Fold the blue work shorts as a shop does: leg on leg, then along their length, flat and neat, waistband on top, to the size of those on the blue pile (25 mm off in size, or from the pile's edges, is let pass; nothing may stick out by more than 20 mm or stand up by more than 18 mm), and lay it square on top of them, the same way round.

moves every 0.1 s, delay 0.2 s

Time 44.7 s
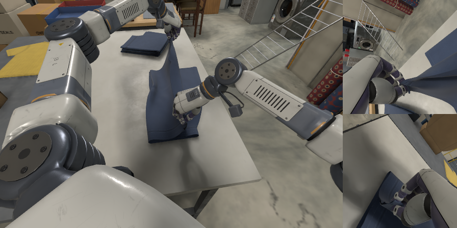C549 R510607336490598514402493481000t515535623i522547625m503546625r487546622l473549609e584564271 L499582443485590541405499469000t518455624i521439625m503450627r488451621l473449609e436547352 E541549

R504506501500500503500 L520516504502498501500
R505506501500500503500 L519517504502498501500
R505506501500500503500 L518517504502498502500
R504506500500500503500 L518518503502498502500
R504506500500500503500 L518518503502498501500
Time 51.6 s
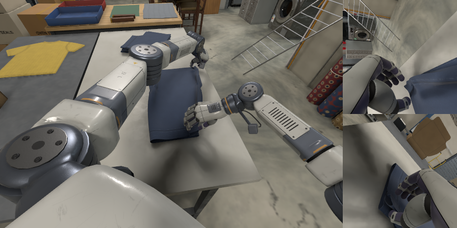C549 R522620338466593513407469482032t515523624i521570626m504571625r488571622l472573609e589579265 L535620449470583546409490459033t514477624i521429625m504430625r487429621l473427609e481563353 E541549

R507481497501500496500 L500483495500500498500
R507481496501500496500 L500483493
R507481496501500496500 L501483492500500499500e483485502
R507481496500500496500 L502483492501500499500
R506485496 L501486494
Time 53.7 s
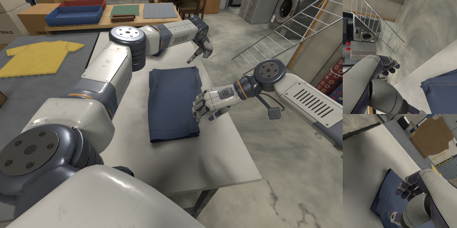C549 R529603335476596515404479482032t515523624i521570626m504571625r488571622l472573609e597566263 L536605444472584547409493459096t544527614i523393622m504393626r487392620l470399603e470553355 E541549

Lt511500495i501488494m500486495r499487494l498491494
Lt513499494i501488493m500487494r499491495l498493495
L499500500t512499494i501489492m500490495r499493497l498495495
L495497501499498497500t510499494m500492496r499495498
L490494503498496493500t512498493i500496497r499496498
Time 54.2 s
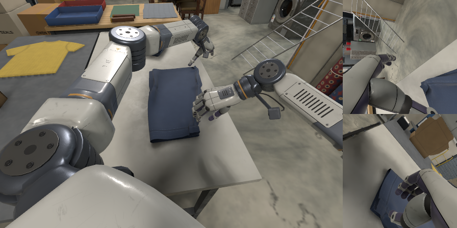C549 R529603335476596515404479482032t515523624i521570626m504571625r488571622l472573609e597566263 L536605444472584547409493459096t565530603i524372612m504371619r485374612l466384594e470553355 E541549

L483491505497494489500t511498493i501495496m500496498r500496497l500499500
L479490505496492487500m500496498r500497498l501500501
L477490506496491486500t510498492i500498499l501500500
L477491505496491485500t511497491m500497499
L477492505495491485500t510497491i500501501l499499498
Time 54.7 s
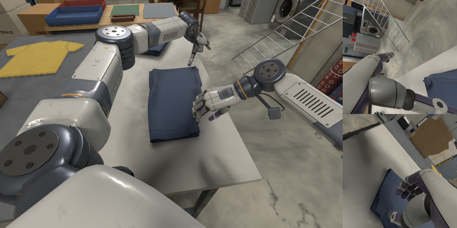C549 R529603335476596515404479482032t515523624i521570626m504571625r488571622l472573609e597566263 L529601446482590541414506450096t581527594i525366607m504362614r484367608l465382592e462552356 E541549

L477492505495491485500t510497491l498497497
L477494505496491485500t508497492
L477495505496492485500t507498491l499497497
L477496505496492485500t508499488
L477497505496491485500t507497490l500499499e477501494
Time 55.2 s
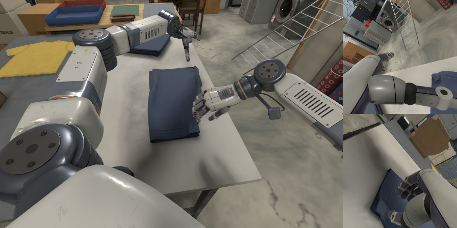C549 R529603335476596515404479482032t515523624i521570626m504571625r488571622l472573609e597566263 L517597448502595532427524435096t598520581i525367608m504360614r484367608l465382592e448554355 E541549

L477498504497490487500t506497492
L476499504498488490500t506497490
L476502503499486495500t505497491
L475502503500484498500t506496489
L475502503501482499500t505495490
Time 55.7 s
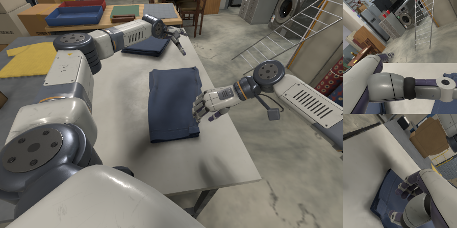C549 R529604335476596515404479482032t515523624i521570626m504571625r488571622l472573609e597566263 L505597450518594529448534422096t609515565i525367608m504360614r484367608l465381591e436555352 E541549

L475503503501482500500t505495491
L476504503501482500500t504495490
L475505504501482500500t503496491
L475506503501482500500t503496489l500501500
L476507502501483500500
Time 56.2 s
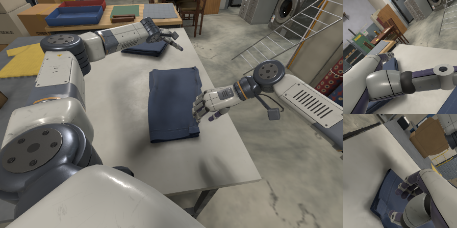C549 R529604335476596515404479482032t515523624i521570626m504571625r488571622l472573609e597566263 L493598452510593535473536411096t617508552i525367608m504360614r484367608l465381590e429555349 E541549

L481507502501485500500t502497494l500501501
L486506502500489500500t502497494e501500500
L493504501t502497494e501496501
L498501500500499500500t502497492e500498500
hold
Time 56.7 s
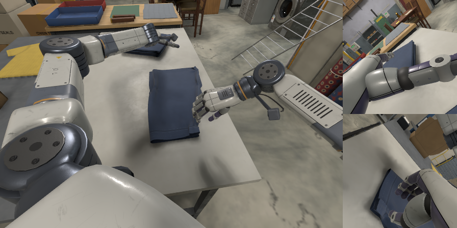C549 R529604335476596515404479482032t515523624i521570626m504571625r488571622l472573609e597566263 L481602453500593537500537407096t621502538i525367608m504360614r484367608l465382591e428556349 E541549

Lt500502495
hold
R500500500 L500500500
Re501499500 Le500502500
R500499500
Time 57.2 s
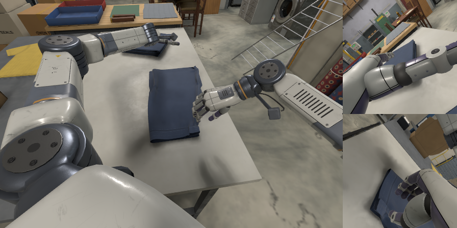C549 R529604335476596515404479482032t515523624i521570626m504571625r488571622l472573609e597566263 L481601453500593537500537407096t623496534i525367608m504360614r484367608l465382592e428555349 E541549

Re501504501 Le499507500
Re500507501 Le499510500
Re500508501 Le499513500
Re500506501 L500498501e499511500
Re500507502 Le499512500
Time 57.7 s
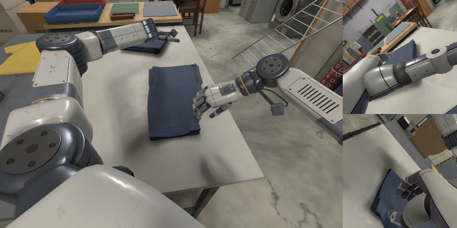C549 R529600335476596515404479482032t515523624i521570626m504571625r488571622l472573609e597564263 L481597453500593537500537407096t623496533i525367608m504360614r484367608l465382592e427554349 E541549

Re501508501 L500499500e500513499
Re500510501 Le500516500
Re500509501 Le501516500
Re499510502 Le501516500
Re498511502 Le501516500
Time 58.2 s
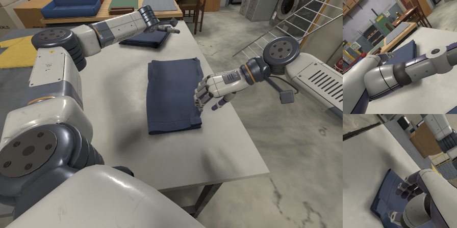C549 R529589335476596515404479482032t515523624i521570626m504571625r488571622l472573609e597557264 L481586453500593537500537407096t623496533i525367608m504360614r484367608l465382592e427550348 E541549

Re498510501 Le502516500
Re498510501 Le502516501
Re498509501 Le502515501
Re498508501 Le502513501
Re498507501 Le502511500
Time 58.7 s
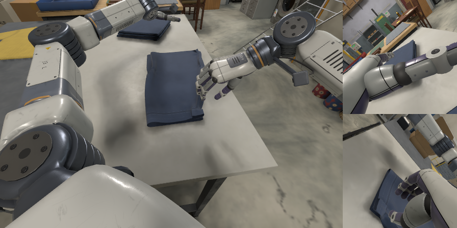C549 R529577335476596515404479482032t515523624i521570626m504571625r488571622l472573609e597551264 L481574453500593537500537407096t623496533i525367608m504360614r484367608l465382592e427548349 E541549

Re498508501 L500501500e503512501
Re498507501 Le503511501
Re498505501 Le502508501
R500501500e498504501 Le501506500
L500501500
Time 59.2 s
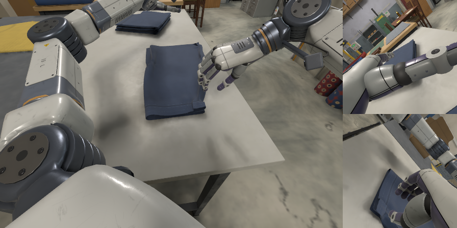C549 R529568335476596515404479482032t515523624i521570626m504571625r488571622l472573609e595546265 L481566453500593537500537407096t623497533i525367608m504360614r484367608l465382592e428545349 E541549

hold
hold
hold
L499501501
L498504505
L498507509501500500500
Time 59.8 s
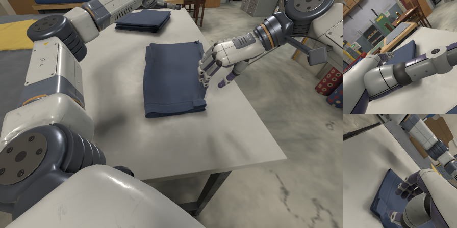C549 R529567335476596515404479482032t515523624i521570626m504571625r488571622l472573609e595545265 L481564453500593537500537407096t623497533i525367608m504360614r484367608l465382592e429545349 E541549

L497512515
L495515520501500500500
L494516522501501500500
L494517521502501500500
L494516521
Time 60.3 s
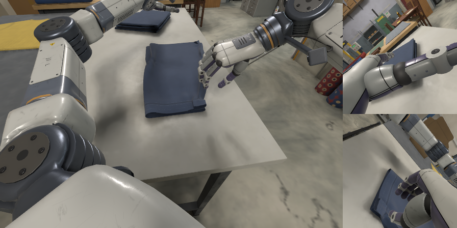C549 R529567335476596515404479482032t515523624i521570626m504571625r488571622l472573609e595545265 L479569460500592538500538408096t623497533i525367608m504360614r484367608l465382592e432546350 E541549

L494517521502501500500
L495518520503501500500
L496520518503501500500
L496522515
L497523512
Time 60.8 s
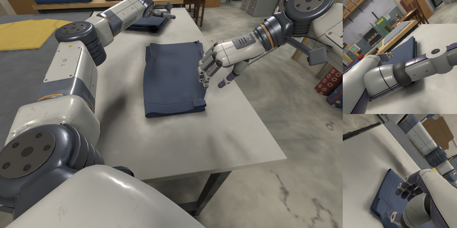C549 R529567335476596515404479482032t515523624i521570626m504571625r488571622l472573609e595545265 L476578471501591541498541409096t623497533i525367608m504360614r484367608l465382592e441550353 E541549

L498520509
L499515506
L499508503
hold
hold
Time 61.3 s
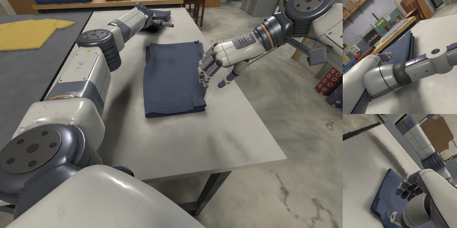C549 R529567335476596515404479482032t515523624i521570626m504571625r488571622l472573609e595545265 L475588477501591542498542409096t623497533i525367608m504360614r484367608l465382592e450555355 E541549

hold
L500501500
L500503500
L500505500
L501505500
L501506500
L500506500
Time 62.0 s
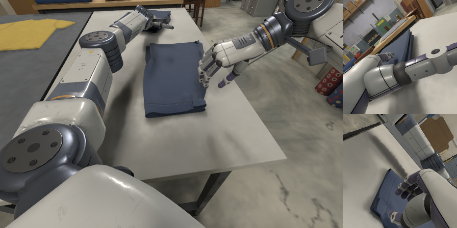C549 R529567335476596515404479482032t515523624i521570626m504571625r488571622l472573609e595545265 L474590477501591542498542409096t623497533i525367608m504360614r484367608l465382592e451556355 E541549

L500505500
L500504500m501503502
L500504500i500497498m501505503
Li500496496m501507505
Li499496496m501508506
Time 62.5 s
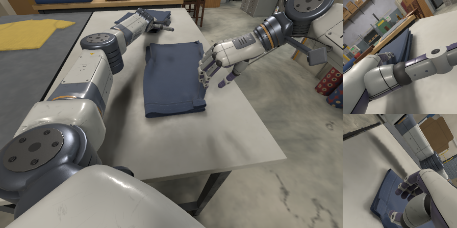C549 R529567335476596515404479482032t515523624i521570626m504571625r488571622l472573609e595546265 L475592477501590543498543410096t623497533i525366608m504359612r484366608l465382592e451557355 E541549

Li500498498m501510507
Li500499500m501511507
L500505499i500500501
L500507499i500502502m500511507
L500509499
L500510500i500501501m499510507
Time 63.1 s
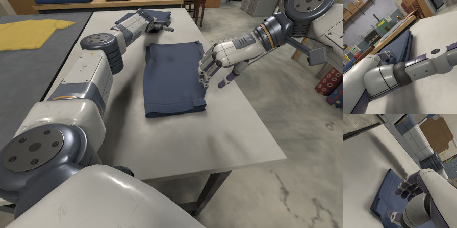C549 R529567335476596515404479482032t515523624i521570626m504571625r488571622l472573609e595546265 L475592477501590544498544410096t623497533i525365606m505361614r484366608l465382592e451557355 E541549

hold
hold
L499508499497500500500
Lm500512508
Lm501512508
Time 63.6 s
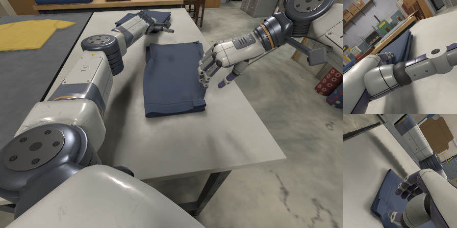C549 R529567335476596515404479482032t515523624i521570626m504571625r488571622l472573609e595546265 L475593478501589545498545411096t623497533i524366608m504360614r484366608l465382592e451558356 E541549

hold
L499507498m501512507
L500507497m501512507
L500507495m502512507
L500507493i500500499
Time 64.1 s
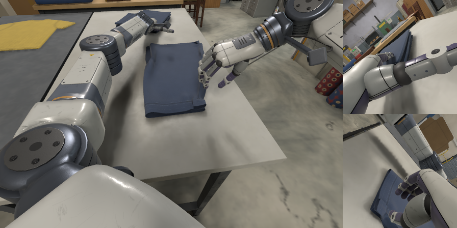C549 R529567335476596515404479482032t515523624i521570626m504571625r488571622l472573609e595546265 L475593477501589545498545411096t623497533i525366607m504359613r484366608l465382592e450558355 E541549

L500507492i501498498m501512508r500501501
L500506492i501496496m501512508r500503502
L500506492r499504503
L500506493i501496496r499505504
L501506494i500500499m500513509r499506505
